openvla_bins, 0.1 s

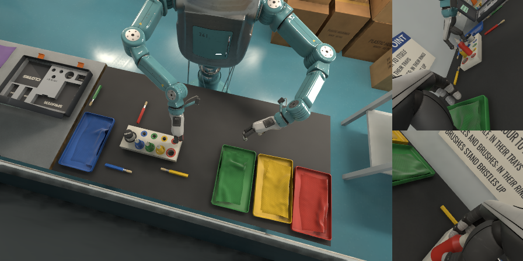R -74 22 941, -2 38 92, -9 92 -38, 22, tips 15 25 124, 22 62 126, 4 63 125. L 259 20 928, -18 48 86, 94 -18 29, 64, tips 15 -7 124, 21 -86 125, 4 -86 125. Base. Camera 1003, 2 -38 -92

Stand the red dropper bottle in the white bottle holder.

121 138 126 128 129 130 20 128 128 128 128 128 128 128 128 128 128 128 128 128 128 128 170 128 128 128 128 128 128 128 128 128 128 128 128
